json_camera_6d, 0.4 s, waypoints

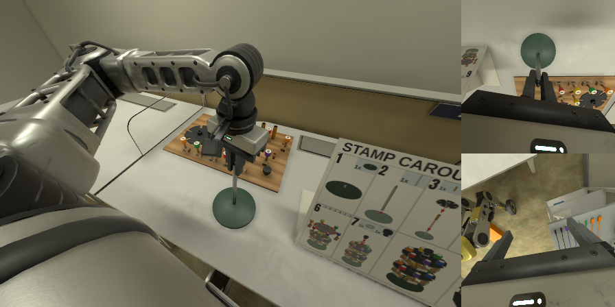R 496 395 -124, 0 71 70, 85 37 -37, 110. L 11 34 363, 0 71 70, -78 -44 45, 12. Base. Head 31 45. Camera 476, 0 -71 -70
{"right": {"position": [0.496, 0.395, -0.124], "rotation": [0.522, -0.599, 0.607, 0.853, 0.367, -0.371], "gripper": 0.110}, "left": {"position": [0.011, 0.034, 0.363], "rotation": [-0.628, 0.551, -0.550, -0.778, -0.440, 0.448], "gripper": 0.012}, "base": [0.000, 0.000, 0.000], "head": [0.549, 0.779]}

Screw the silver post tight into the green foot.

{"right": {"position": [0.496, 0.395, -0.124], "rotation": [0.522, -0.599, 0.607, 0.853, 0.367, -0.371], "gripper": 0.110}, "left": {"position": [0.011, 0.033, 0.363], "rotation": [-0.992, 0.089, -0.085, -0.123, -0.696, 0.707], "gripper": 0.009}, "base": [0.000, 0.000, 0.000], "head": [0.547, 0.779]}
